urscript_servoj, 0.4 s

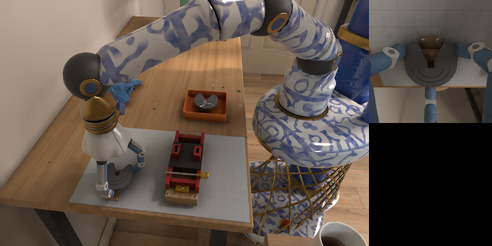R joints -12 52 -23 59 18 73 -122, 658 13 29, -1 -1 -100, -41 91 0, 72, tips 0 -43 147, 39 22 147, -39 22 147. Torso joints 404. Base. Camera 703 414 504, -36 -66 -66, -88 48 0
servoj([-0.2151, 0.9060, -0.3957, 1.0227, 0.3129, 1.2752, -2.1253])
rq_move(125)
set_thumb([0.000, -0.043, 0.147])
set_index([0.039, 0.022, 0.147])
set_middle([-0.039, 0.022, 0.147])
set_torso([0.404])
set_base([0.000, 0.000, 0.0000])

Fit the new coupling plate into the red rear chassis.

servoj([-0.2499, 0.7543, -0.4022, 1.1635, 0.2930, 1.2070, -2.1299])
rq_move(152)
set_thumb([0.000, -0.028, 0.143])
set_index([0.018, 0.010, 0.141])
set_middle([-0.018, 0.011, 0.141])
set_base([0.000, 0.000, -0.0001])
